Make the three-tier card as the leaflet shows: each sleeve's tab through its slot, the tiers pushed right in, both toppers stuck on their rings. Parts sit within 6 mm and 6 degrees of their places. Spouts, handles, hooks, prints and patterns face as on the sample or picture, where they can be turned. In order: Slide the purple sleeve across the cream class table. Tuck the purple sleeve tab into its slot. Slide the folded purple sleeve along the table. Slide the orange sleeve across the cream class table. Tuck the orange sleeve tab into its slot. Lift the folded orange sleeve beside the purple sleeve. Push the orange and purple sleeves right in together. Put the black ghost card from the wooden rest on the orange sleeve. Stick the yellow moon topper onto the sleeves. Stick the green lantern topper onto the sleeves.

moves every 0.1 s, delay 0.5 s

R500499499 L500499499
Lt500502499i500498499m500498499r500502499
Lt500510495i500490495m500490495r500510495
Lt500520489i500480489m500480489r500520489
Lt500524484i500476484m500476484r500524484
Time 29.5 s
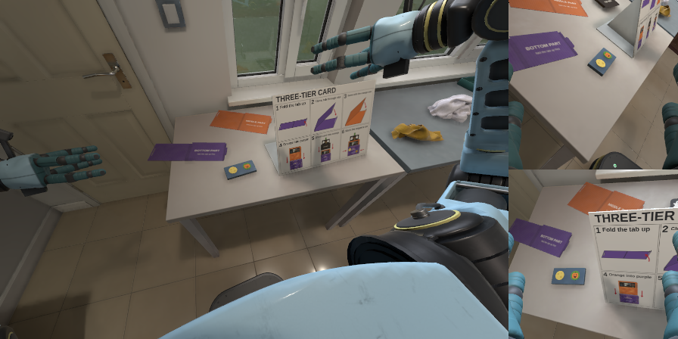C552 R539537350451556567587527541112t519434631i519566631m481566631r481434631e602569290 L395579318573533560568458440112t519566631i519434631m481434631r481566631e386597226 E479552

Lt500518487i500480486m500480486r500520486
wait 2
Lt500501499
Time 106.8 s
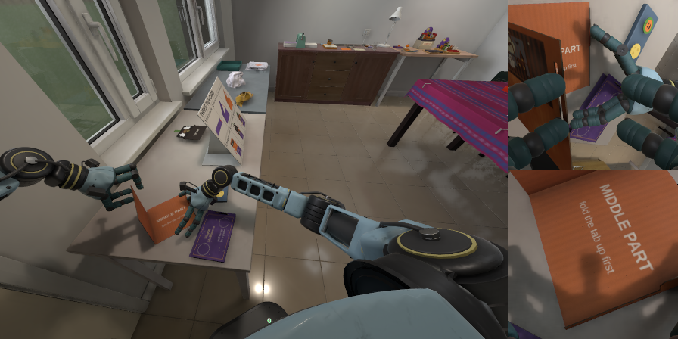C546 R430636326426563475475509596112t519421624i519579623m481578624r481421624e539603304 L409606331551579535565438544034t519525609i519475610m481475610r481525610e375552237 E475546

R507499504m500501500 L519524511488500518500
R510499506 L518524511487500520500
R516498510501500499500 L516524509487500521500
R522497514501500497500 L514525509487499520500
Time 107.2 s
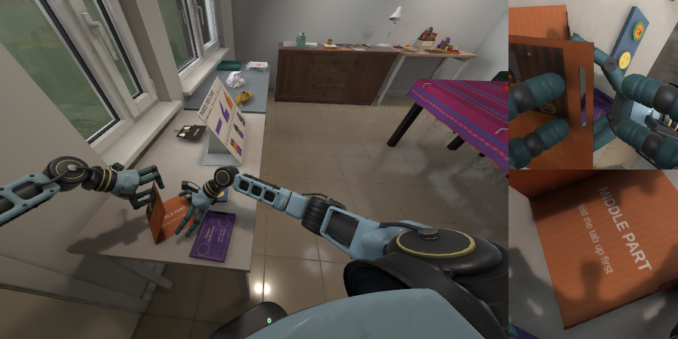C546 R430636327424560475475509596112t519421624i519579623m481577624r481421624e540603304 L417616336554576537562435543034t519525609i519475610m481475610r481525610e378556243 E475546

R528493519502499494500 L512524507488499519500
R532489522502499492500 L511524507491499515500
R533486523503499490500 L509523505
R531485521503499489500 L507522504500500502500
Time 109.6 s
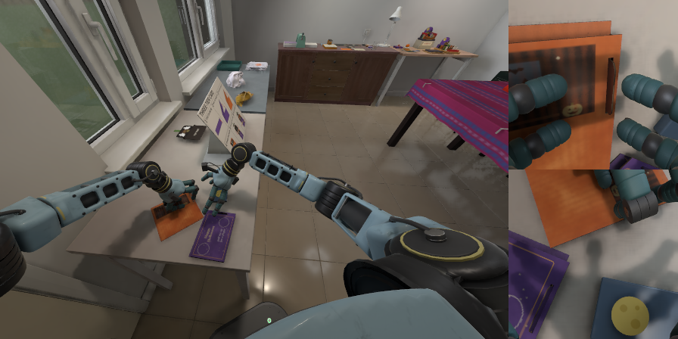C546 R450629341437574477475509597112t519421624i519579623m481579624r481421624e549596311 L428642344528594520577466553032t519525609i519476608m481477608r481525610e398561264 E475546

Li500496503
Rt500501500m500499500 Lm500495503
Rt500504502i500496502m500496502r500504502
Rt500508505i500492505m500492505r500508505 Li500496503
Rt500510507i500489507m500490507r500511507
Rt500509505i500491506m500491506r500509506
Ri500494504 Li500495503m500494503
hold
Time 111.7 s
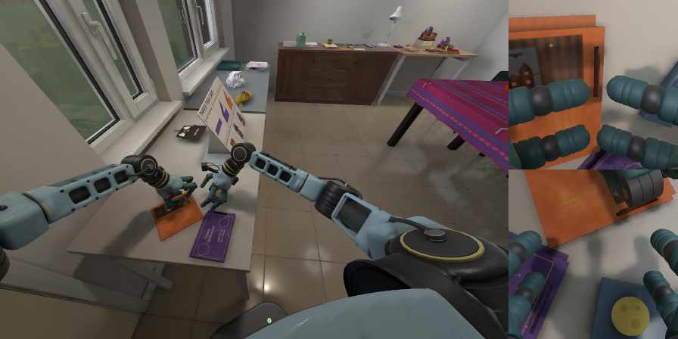C546 R451630342438575477480513597070t519459626i519545630m481546631r481455630e549595311 L429635344528594520577466553018t519518608i519484606m481484606r481516606e396556263 E475546

R528503520482527483500t500503499i500493496m500493496r500504497 L523500497
R528503520482527483500t500503500i500497498m500498498r500503499 L523500496499500501500
R528504520482527483500t500502500i500497499m500497499r500503500 L523500497
R528504520483527484500t500502499i500497499m500498499r500504499 L523500497e513496508
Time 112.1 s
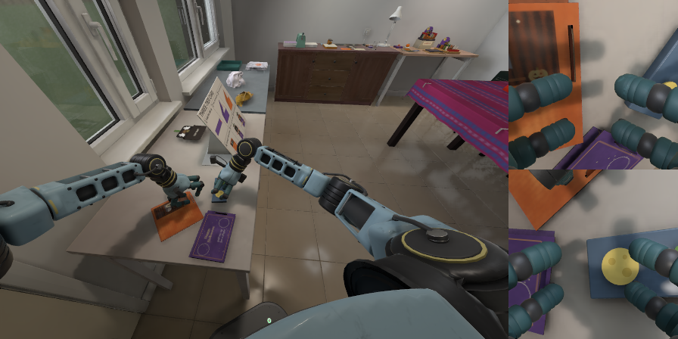C546 R461632348445581479512533594037t519475610i519528613m481528613r481473612e551593312 L436635343527594519578467554025t519521609i519479609m481479609r481521609e398555265 E475546

R528504520483527484500t500501500i500499500m500498500r500502500 L523500497500500501500e513496508
R523502516486522486500 L519500497
R515501509491514491500 L512500497
Rt500499500
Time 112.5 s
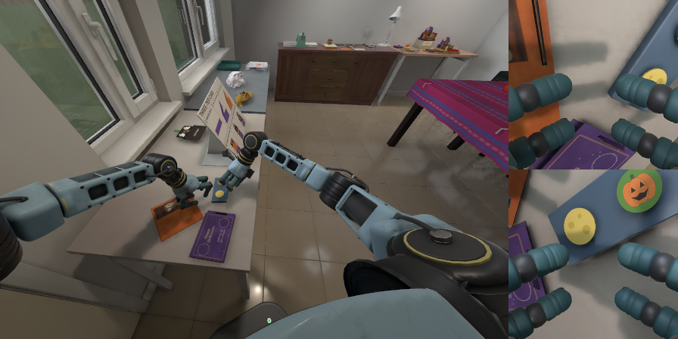C546 R470633355454586477547546576028t519479609i519523609m481523609r481477609e551590314 L444635342526595518578468554025t519521609i519479609m481479609r481521609e402555267 E475546

R502500500
hold
hold
hold
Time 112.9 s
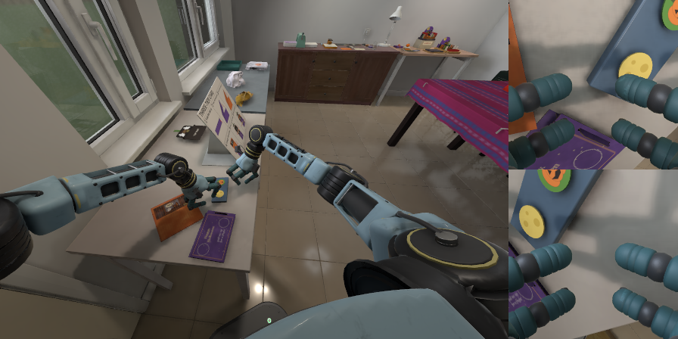C546 R478634361460588473571548552025t519480609i519521609m481521609r481479609e549587316 L450635342525595518578469554025t519521609i519479609m481479609r481521609e405553268 E475546

hold
L499499498
L498499498
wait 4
B497507500
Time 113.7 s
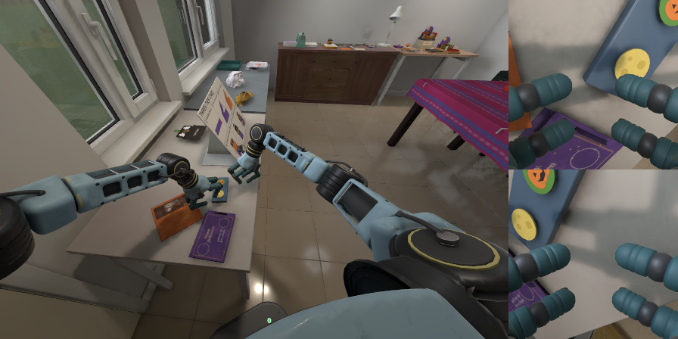C546 R479634361461588473572547550027t519479609i519521609m481521609r481479609e549587316 L451635342525595518578469554025t519521609i519479609m481479609r481521609e405553268 E475546

B493520500
B487534500
B483545500
B481551500
B481551500
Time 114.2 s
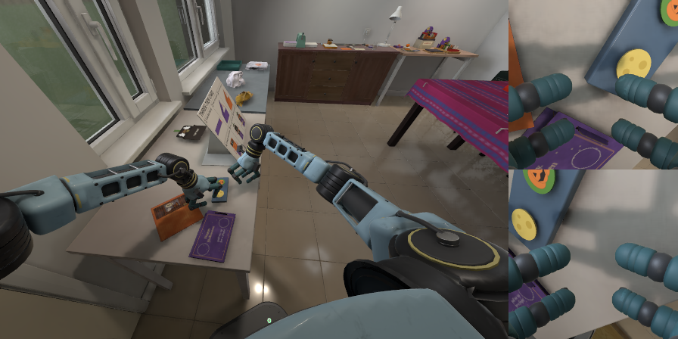C546 R479634361461588473572547550027t519479609i519521609m481521609r481479609e548586316 L450635342525595518578469554025t519521609i519479609m481479609r481521609e404553268 E475546

B483546500
B487536500
B492522500
B498509500
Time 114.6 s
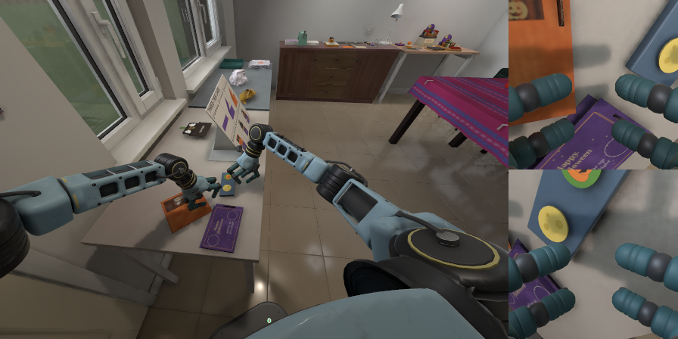C546 R478634361461588473572547550027t519479609i519521609m481521609r481479609e546587314 L450635341525595518578469554025t519521609i519479609m481479609r481521609e401552265 E475546

B509507500
B522514500
B533522500
L493502499 B539527501
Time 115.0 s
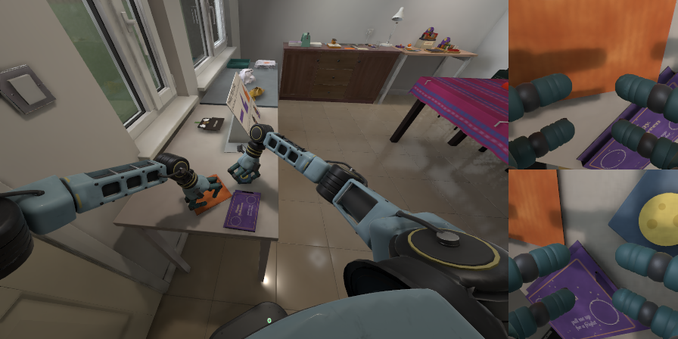C546 R479634362462588473573547550027t519479609i519521609m481521609r481479609e549587317 L451635342526595518578469554025t519521609i519479609m481479609r481521609e405553269 E475546

B538527501
B531523500
B519514500
hold
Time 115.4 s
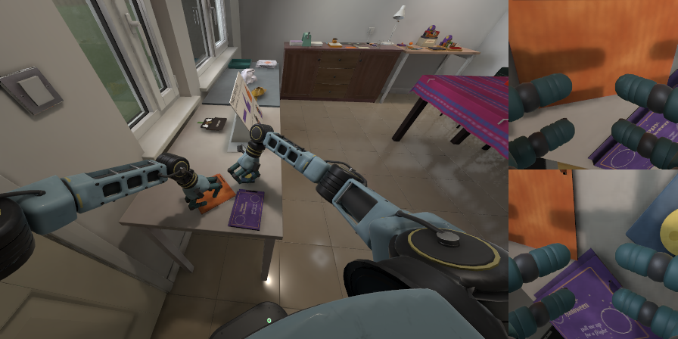C546 R478634362461588473572548550027t519479609i519521609m481521609r481479609e543586319 L449635342524595518578470554025t519521609i519479609m481479609r481521609e400553270 E475546

hold
hold
hold
hold
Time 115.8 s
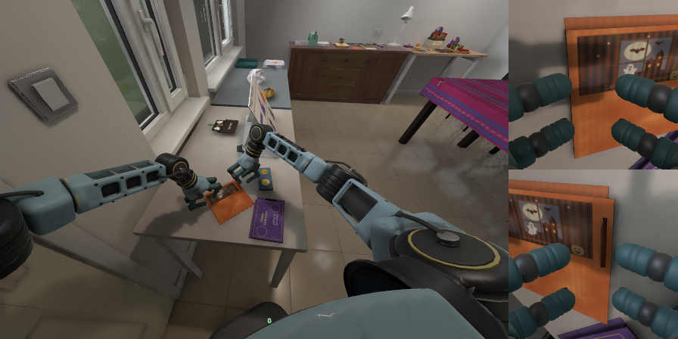C546 R480635361462588473573547550027t519479609i519521609m481521609r481479609e551586316 L451635341526595518578469554025t519521609i519479609m481479609r481521609e406552267 E475546

hold
hold
hold
hold
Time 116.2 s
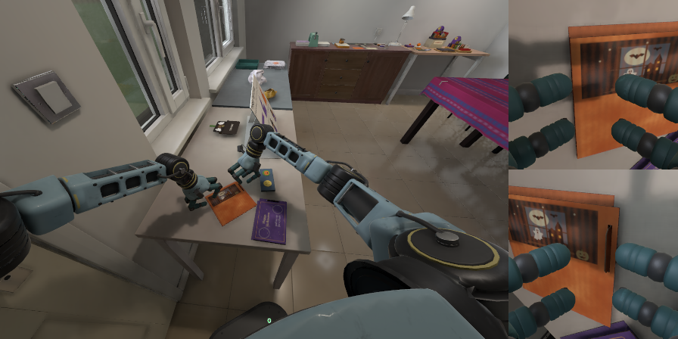C546 R479634361461588473572547550027t519479609i519521609m481521609r481479609e548587317 L450635342525595518578469554025t519521609i519479609m481479609r481521609e404553269 E475546

hold
hold
hold
hold
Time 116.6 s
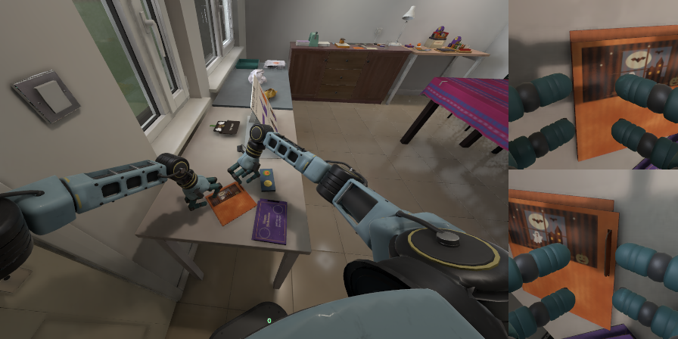C546 R479634361461588473572547550027t519479609i519521609m481521609r481479609e549587316 L451635341525595518578469554025t519521609i519479609m481479609r481521609e405553268 E475546

R498508498 L500508500
R496516499 L499517501
R495521498 L500522501
R496519498 L501521501
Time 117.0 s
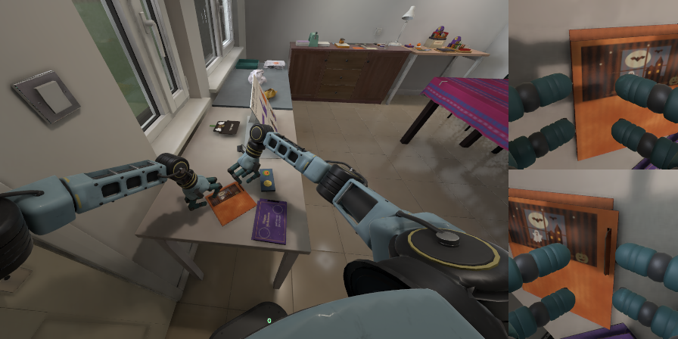C546 R479634361461588473572547550027t519479609i519521609m481521609r481479609e549587316 L450635342525595518578469554025t519521609i519479609m481479609r481521609e405553268 E475546

R495513496 L504514502
R494507494 L506507503
R493502493 L507502504
R493500494 L507500503
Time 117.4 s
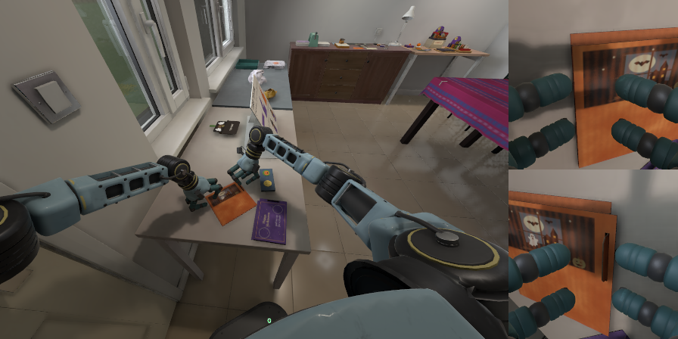C546 R478638361461588473572547550027t519479609i519521609m481521609r481479609e547587316 L450639342525595518578469554025t519521609i519479609m481479609r481521609e406556269 E475546

hold
R497499497
Ri500499500
Lm500502500
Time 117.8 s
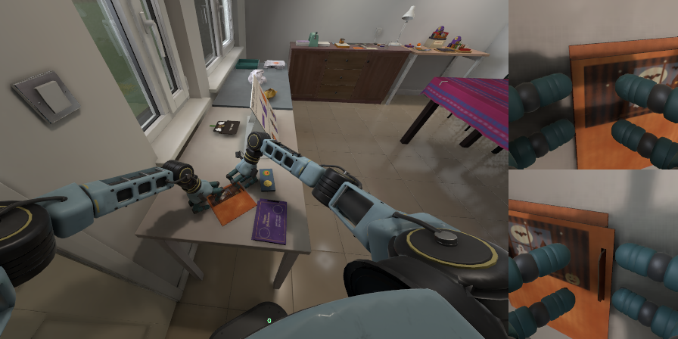C546 R476642360461588473572547550027t519479609i519521609m481521609r481479609e546589315 L452643343525595518578469554025t519521609i519479609m481479609r481521609e409559270 E475546

Ri500498500m500498500
Li500502499
Ri500497500 Lm500503500
R498499497 L502499500
R497498497m500497500 L502498500i500503499
R498496497 L502496500
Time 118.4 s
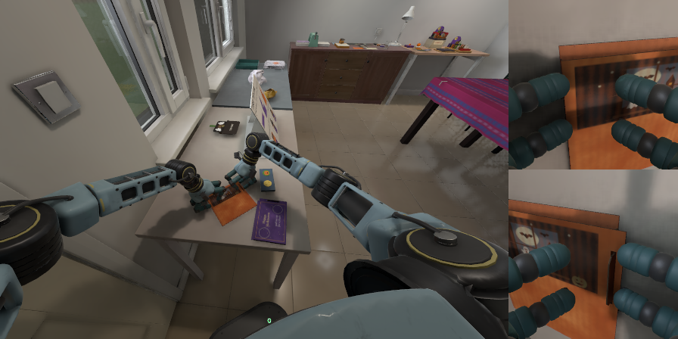C546 R475642360461588473573547550027t519479609i519522609m481522609r481479609e546589315 L453643344525595518578469554027t519521609i519478609m481478609r481521609e409559271 E475546

R498493497i500497500 L502493500m500504499
R498490498m500497499 L502490499
R498485497i500496499 L502485499i500504498
R498479497m500496498 L501479499m500505498
R498479497i500496499 L501479499i500505498m500506498
Ri500495499m500496498
R498493497m500496498 L502492500i500505498
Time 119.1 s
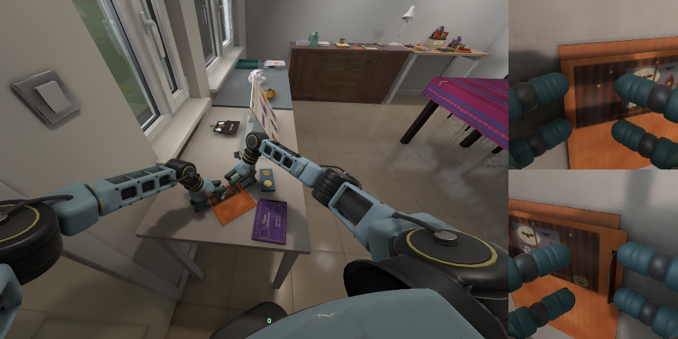C546 R475641359461588473573547550028t519479609i519523610m481522610r481479609e546589315 L453642344525595518578469554027t519521609i519477610m481477610r481521609e409558270 E475546

Lm500506498
Rm500496498
Ri500495498
R498499495500499500500 L503499498501499500500i500505497
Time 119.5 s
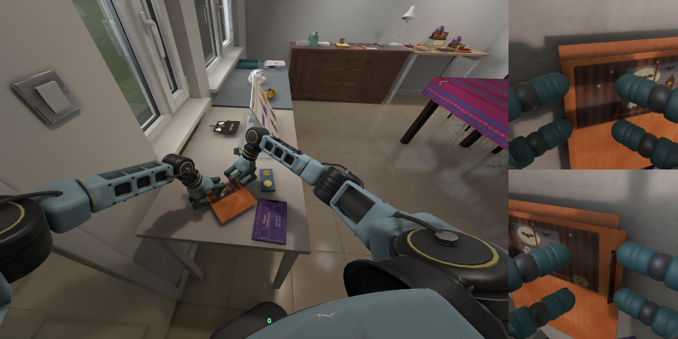C546 R475635360461588474573547550027t519479609i519522610m481522610r481479609e547587316 L453636344525595518578469554027t519521609i519478610m481478610r481521609e408555270 E475546

R496499490500492500500m500495498 L505499487501493500500
R493499484500485500500 L507499476500485500500m500506497
R490499478499479500500 L509498466500480499500
R488499475499477500500m500496498 L510498462500477499500i500505497m500507497
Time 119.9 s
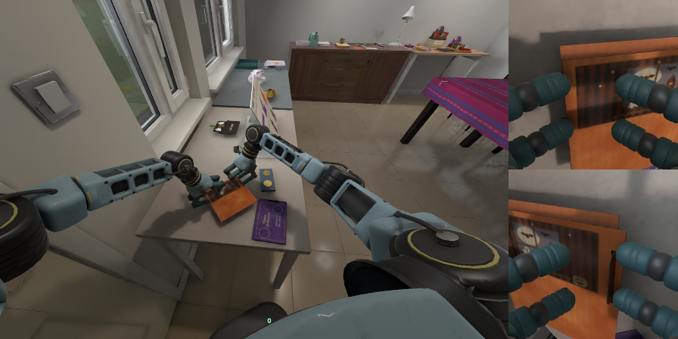C546 R475634360461588474573547550027t519479609i519522610m481522610r481479609e547587316 L453635344525595518578469554026t519521609i519478610m481478610r481521609e408554270 E475546

R487499473499476500500 L510499460500477499500
R486499472500476500500 L510499460500476499500i500506497
R486499471500476500500m500495498 L510499461500476499500e499479495
R485499470500476500500 L510499461500476499500e496489495
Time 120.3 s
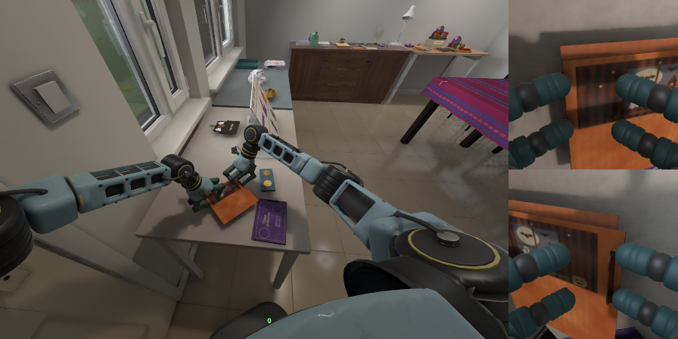C546 R474634357465588469566547559027t519479609i519521609m481521609r481479609e545587316 L454635338522595521571470564026t519521609i519478609m481478609r481521609e404549268 E475546

R485500468500475500500 L510499462500476499500e493497495
R484499466499475500500m500495498 L510499462500477499500e496498497
R484499465499476500500 L510499462500477499500
R484499465499477500500 L509498465500478500500i500505498
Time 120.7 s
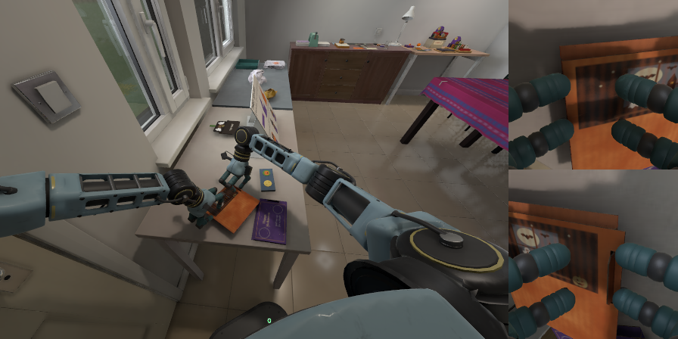C546 R471634349475588461548547574026t519479609i519521609m481522609r481479609e540586317 L456635325516595527551469580026t519521609i519479609m481479609r481521609e403539266 E475546

R488499473500484500500 L506498475500484500500
L504499487500491500500
L502499496
R499500495499498501500 Lm500504497
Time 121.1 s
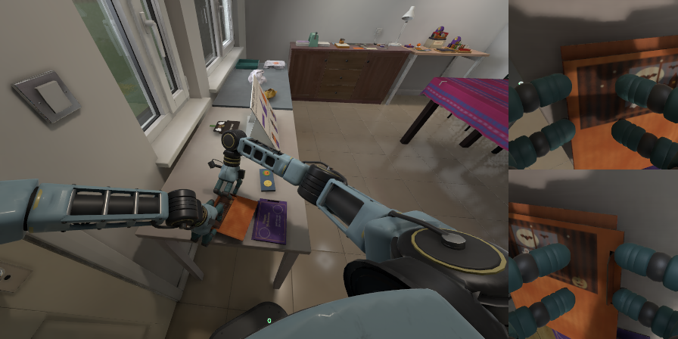C546 R467634339487588455526547584026t519479609i519521609m481521609r481479609e534586316 L459635312509595530528468591025t519521609i519479609m481480609r481521609e401537264 E475546

Ri500497499
Rm500495499
Lm500504498
R503503502500501500500 L502502508m500503498
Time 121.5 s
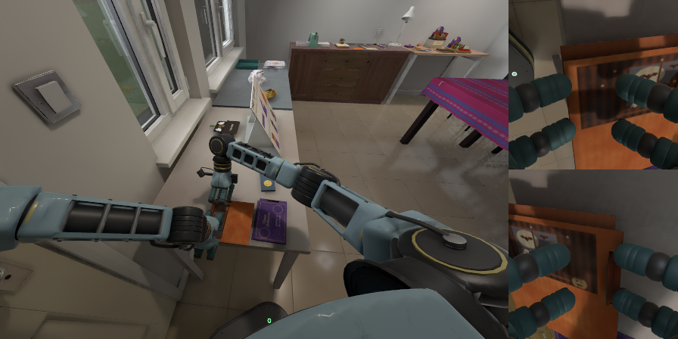C546 R464633334493589454515546587025t519479609i519520609m481521609r481479609e531586316 L460635306505595531515469594025t519521609i519479609m481480609r481521609e402537265 E475546

R508509514500503500500 L506507520500502500500i500505499
R511513521i500498499 L509512527500503500500
R510515521500502500500 L510513527
R508514515500501500500 L508512520
R504512508 L505510513m500503498
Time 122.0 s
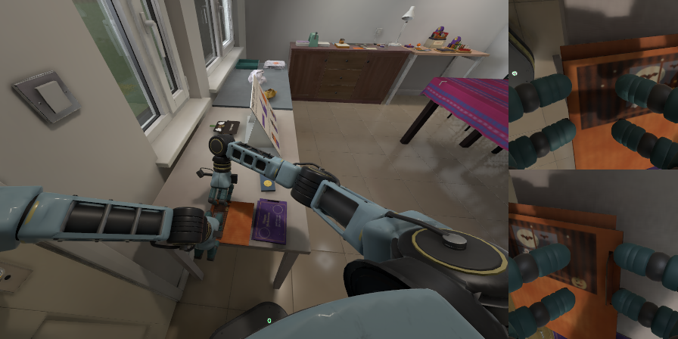C546 R464633334493588454513547587026t519479609i519520609m481521609r481479609e531586316 L460635306505595531514469594025t519521609i519479609m481480609r481521609e402537265 E475546

R502510502m500495500 L504508507
R501508499 L502506504m500503499
R501505497 L503504502
R502503496m500495499 L504502501
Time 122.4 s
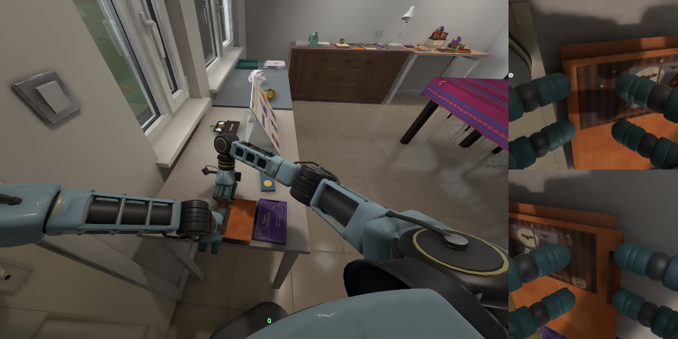C546 R467637340492588454516547587026t519479609i519520609m481521609r481479609e529585316 L463639313505595530517470594026t519521609i519479609m481479609r481521609e406541268 E475546

R505501496i500498498 L507500500i500507497m500499501
R509501495 L511500499m500497501
R510501495i500499498 L511500499i500507496
Rm500496499 Li500508496
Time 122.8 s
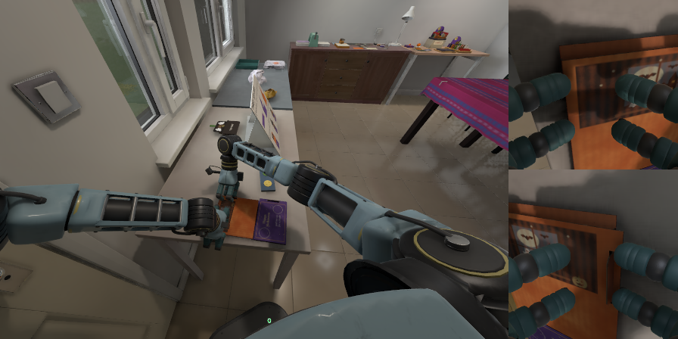C546 R468641343492588454516547587026t519479609i519520609m481521610r481479609e529585316 L464642315505595530517469594027t519521609i519478610m481480608r481521609e408544269 E475546

hold
Li500508496
Lm500498501
Li500508495
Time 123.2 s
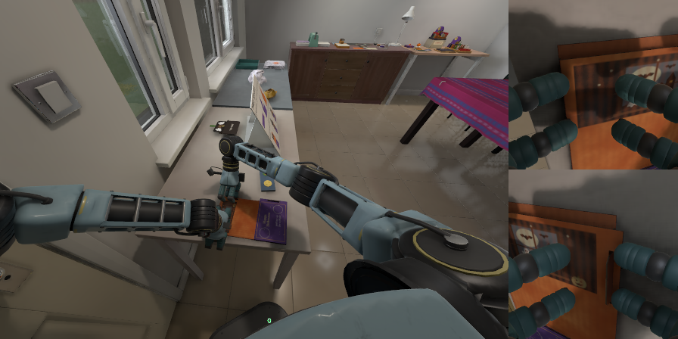C546 R470641342492589454516547587026t519479609i519520609m481521609r481479609e532586316 L466643315505595530517469594027t519521609i519477610m481480609r481521609e409544270 E475546

Rt500496500i500503499m500501500r500496500 Lt500504501i500505496m500493502r500504501
R500500499i500504499 L501500499i500504496
R500500501i500504499m500502500 L501500497m500492503
R501499505i500502500 L500500494i500503497m500495502
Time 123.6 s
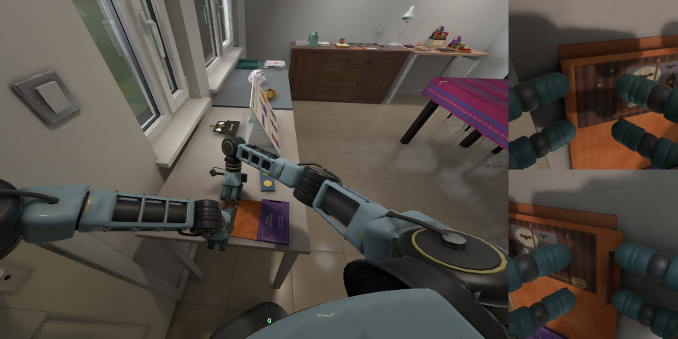C546 R471642342492588454516547587026t519479609i519521609m481521609r481479609e533586316 L467643315505595530516469594027t519521609i519478610m481480608r481521609e409545270 E475546

R501497506i500501501m500502501 L499497492i500501499m500499500e497495498
R501490507m500502501 L498491491i500496502m500501499e497490497
R503485505i500501501 L498485490499502499500i500495503
R512484501503498502500m500502500 L498482484491509496500i500495503
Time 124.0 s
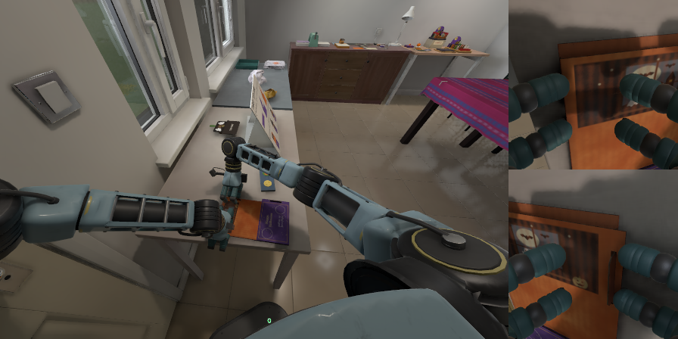C546 R471642342492588454516547587033t519475609i519524608m481522609r481476609e532586316 L467643315506595531517469594029t519524610i519479607m481475610r481524610e409545270 E475546

R523487497505496504500m500501500 L498482478483518492500
R532491494507494506500e550507500 L499482473477525489500
R536493493508493506500 L500482471474528487500
R537493492508493507500 L500483470473529486500
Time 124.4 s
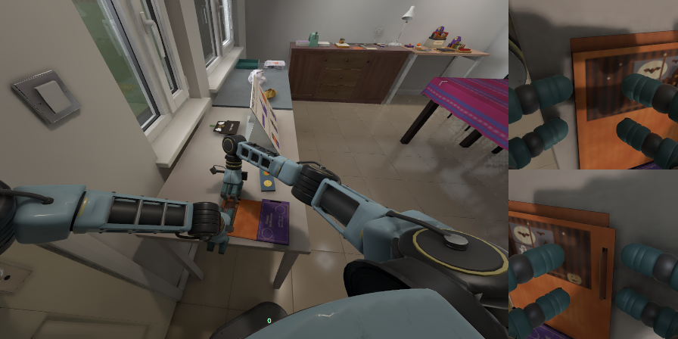C546 R472640344492588454516547587034t519475609i519525609m481524609r481475609e531585316 L467640312506595530517469593030t519525610i519478608m481475610r481525610e409542269 E475546

R537493492508493506500 L500484470472529486500
R537493492508493506500 L500485474472529485500
R536493492507493506500 L500487479472529486500
R534494491507493507500 L500490486472529486500
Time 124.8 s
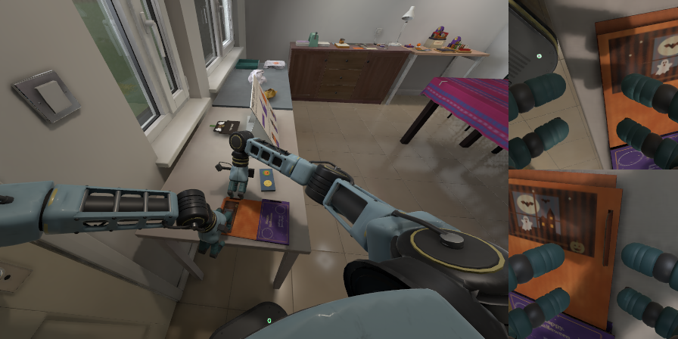C546 R480636344489591460509541591034t519475609i519525609m481525610r481475609e546587317 L466635304519598506537487592033t519525610i519475609m481475610r481525610e401542265 E475546

R531495491507493506500 L500493493475529486500
R529496491508493506500 L500496501487527486500
R526496491508493506500 L499498508501524485500
R525497489508491506500 L497501517516521484500
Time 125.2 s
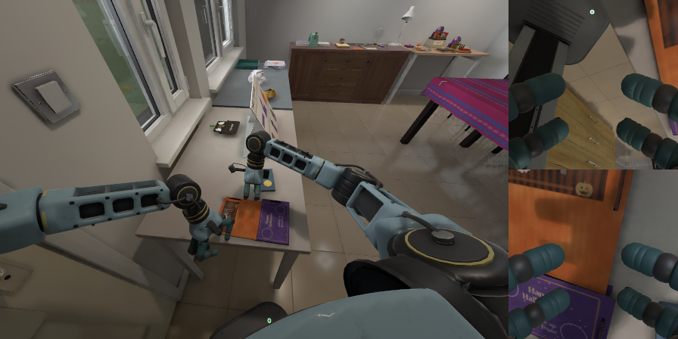C546 R492634342485594468499532595034t519475609i519525609m481525610r481475609e562587314 L466630295529590468564506576033t519525610i519475609m481475610r481525610e398551265 E475546

R524498487507489506500 L496503525525519483500
R522500485507486506500 L495507535530518482500
R519502483506484506500 L495509544532518481500
R514504482506482506500 L495512550533518481500
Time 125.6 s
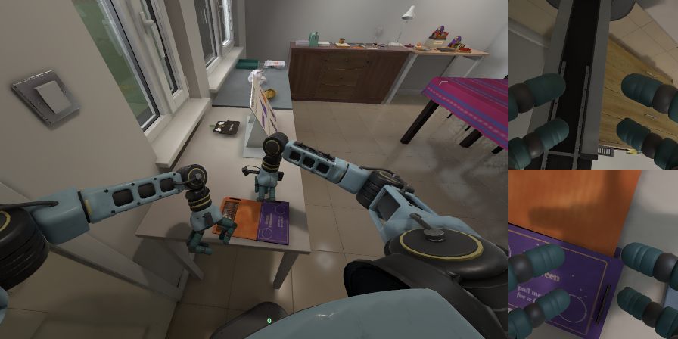C546 R502633339480595476489522597034t519475609i519525609m481525610r481475609e576585308 L466628294528577443586507551033t519525610i519475609m481475610r481525610e405559268 E475546

R508506480506481505500 L494513553534517481500
R504508479507481505500 L494514555534517482500
R502509480507482505500 L494514552532516483500
R502511485505487504500 L496516537523511488500
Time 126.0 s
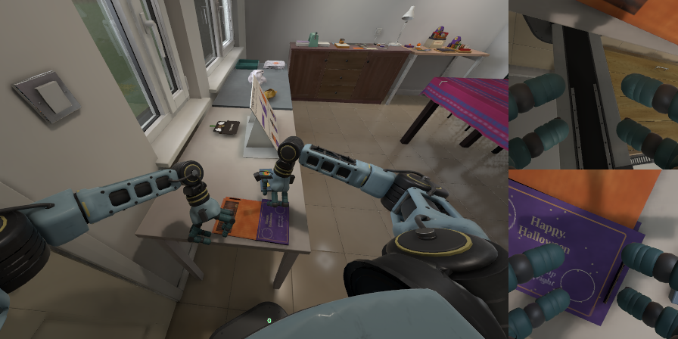C546 R509633335476595481474512596034t519475609i519525609m481525610r481475609e586580303 L465630305534585461593476528033t519525610i519475609m481475610r481525610e403561267 E475546

R502513492 L499517520513506493500
R501514496 L502516507
R500512498 L504513501503500499500
R499509499 L507508498
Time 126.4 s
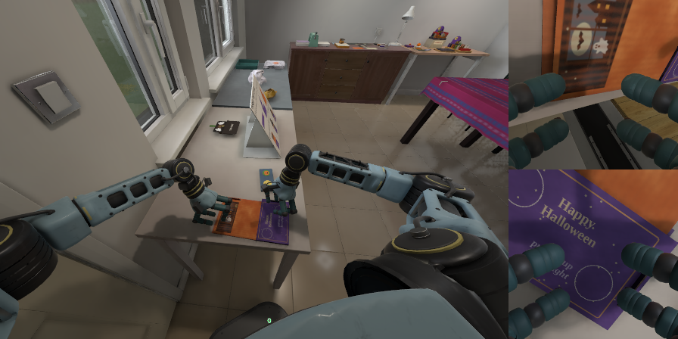C546 R512635329474595483453503588034t519475609i519525609m481525610r481475609e592577300 L464635323548586484587451496033t519525610i519475609m481475610r481525610e404567266 E475546

R499506499 L509504497
L513501496
L518500496
L522500496
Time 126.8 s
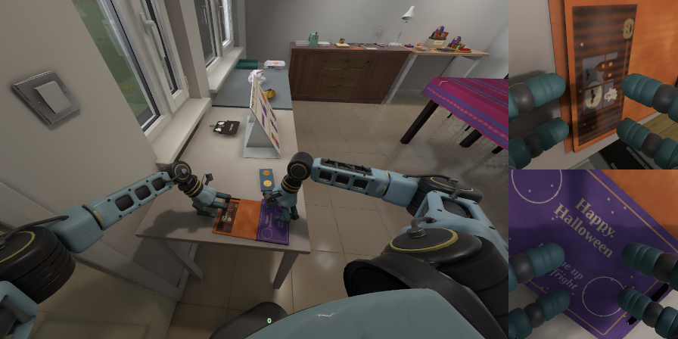C546 R512640327474595484448500585034t519475609i519525609m481525610r481475609e593578298 L464640329552585491583447486033t519525610i519475610m481475610r481525610e406572266 E475546

Rr500499501 L525500495500499500500
Rm500501501 L527499494
Rm500502502r500499502 L528499494
L528499494
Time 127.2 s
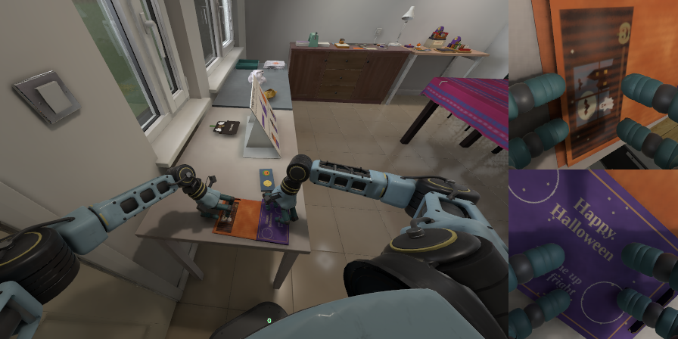C546 R512641327474595484448500585034t519475609i519525609m481525609r481475609e593578299 L468641328552585492583447486033t519525610i519475610m481475609r481525610e407572267 E475546

Rm500503502 L527499495
Rr500498502 L523500495
L519500496
Rm500503502 L514500497
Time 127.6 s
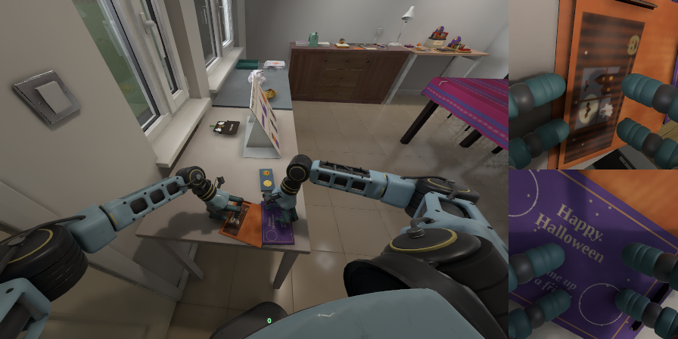C546 R512641327474595484448500585034t519475609i519525609m481524609r481476608e592578299 L477641327552585492584447486033t519525610i519475610m481475609r481525610e410573268 E475546

Rm500503502r500498502 L509500498
L505500499
Rm500503502 Lm500500501
Rr500498502
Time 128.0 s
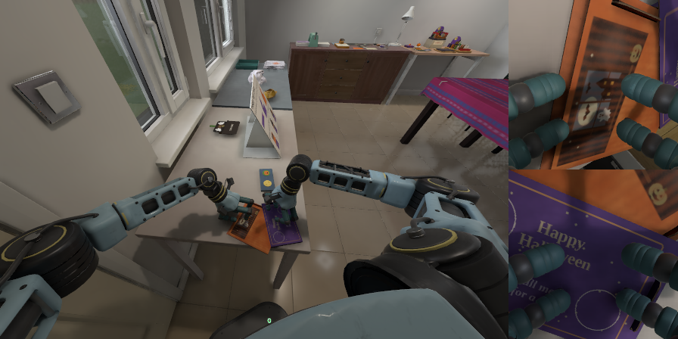C546 R512641327474595484448500585034t519475609i519525609m481524609r481475609e592578299 L485641326552585492584447486033t519525610i519475610m481475609r481525610e414573270 E475546

hold
Rm500503502
Rr500498502
Rr500498502 L499500500
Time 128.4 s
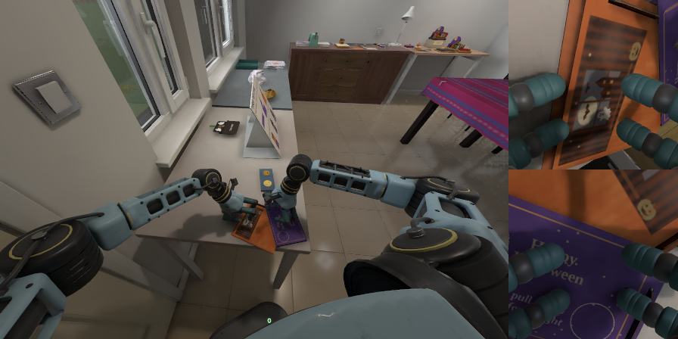C546 R512641327474595484448500585034t519475609i519525609m481525609r481475609e593578299 L487641325552585492584447486033t519525610i519475609m481475610r481525610e415573270 E475546

Rr500498503 L496500501
L493500503
L491500503m500501500
Rm500503502 L492500502500499500500
L495500501
hold
Lm500499500
hold
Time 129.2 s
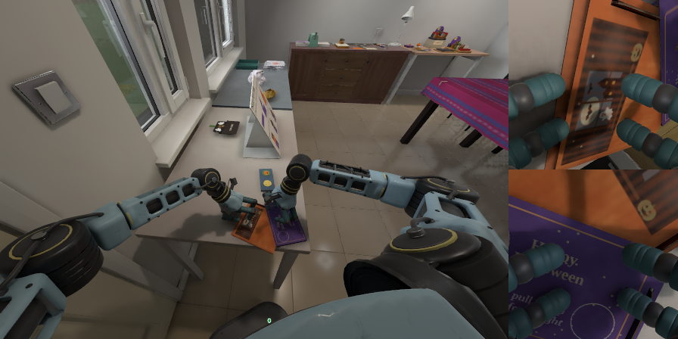C546 R512641327474595484448500585034t519475609i519525609m481525610r481476610e592578299 L485641326552585492584447486033t519525610i519475610m481475610r481525610e414573270 E475546

hold
Rr500497502 L496500500
L494500502
L492499502
L493499502
Rr500497502 L495499501
hold
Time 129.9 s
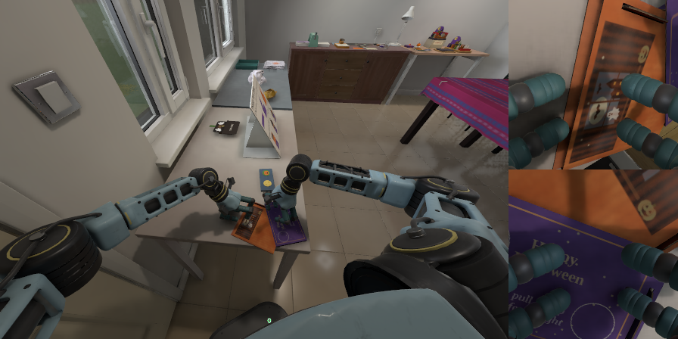C546 R512641327474595484448500585034t519475609i519525609m481525610r481476610e592579299 L484641327552585492584447487033t519525610i519475610m481475610r481525610e414573270 E475546

hold
hold
R499498499 L497494499
R499493499r500496502 L494487498e493490500
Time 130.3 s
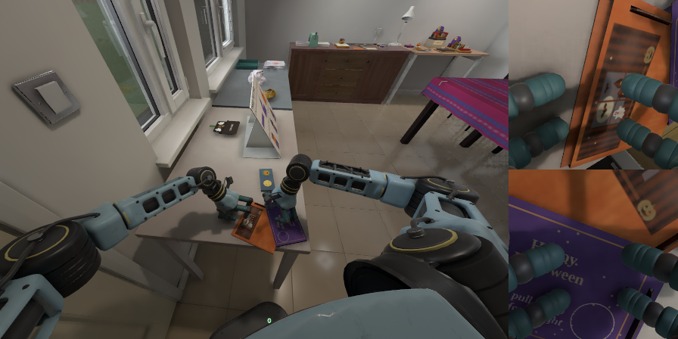C546 R512641327474595484448500585034t519475609i519525609m481525610r481475610e592578299 L482641328552585492584447487033t519525610i519475609m481475610r481525610e413573270 E475546

R499488499 L493479498
R500485499m500501500r500499500 L495475497501502500500
R503488499498499502500m500499498r500501498 L502480495506509501500
R506494499496498505500m500498498r500502498 L509486494511517502500
R508498501495497506500 L514493493515523503500
